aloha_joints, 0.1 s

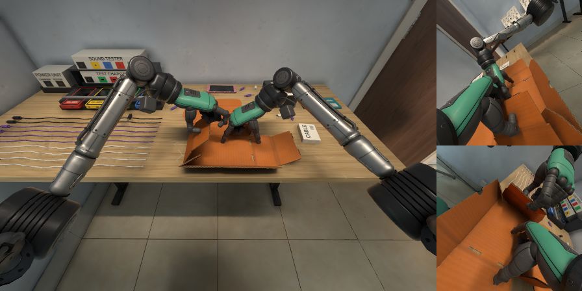R joints 73 24 -47 71 83 -84 -55, 600 -71 814, 0 -1 -100, 2 100 -1, 71, tips 15 -13 123, 15 104 124, 6 43 74, -10 40 66, -22 39 60. L joints 63 21 -31 88 78 -84 -40, 568 24 884, 3 -21 -98, -14 97 -22, 31, tips 16 -15 107, 16 -79 108, 6 -43 74, -10 -40 66, -21 -39 60. Torso joints 156. Base. Head 0 31. Camera 193 0 1197, 71 0 -71, 0 -100 0
[1.103, 0.363, -0.536, 1.541, 1.361, -1.473, -0.701, 0.32, 0.016, -0.015, 0.107, 0.016, -0.079, 0.108, 0.006, -0.043, 0.074, -0.010, -0.040, 0.066, -0.021, -0.039, 0.060, 1.281, 0.419, -0.820, 1.243, 1.448, -1.473, -0.958, 0.74, 0.015, -0.013, 0.123, 0.015, 0.104, 0.124, 0.006, 0.043, 0.074, -0.010, 0.040, 0.066, -0.022, 0.039, 0.060, 0.156, 0.000, 0.000, 0.000, 0.002, 0.542]

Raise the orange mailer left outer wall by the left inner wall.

[1.132, 0.369, -0.524, 1.550, 1.372, -1.498, -0.672, 0.31, 0.016, -0.015, 0.106, 0.015, -0.079, 0.108, 0.006, -0.043, 0.074, -0.010, -0.040, 0.066, -0.021, -0.038, 0.059, 1.319, 0.418, -0.833, 1.243, 1.435, -1.527, -0.931, 0.62, 0.015, -0.004, 0.124, 0.016, 0.090, 0.127, 0.006, 0.043, 0.074, -0.010, 0.040, 0.066, -0.021, 0.039, 0.059, 0.155, 0.000, 0.000, 0.000, 0.002, 0.542]
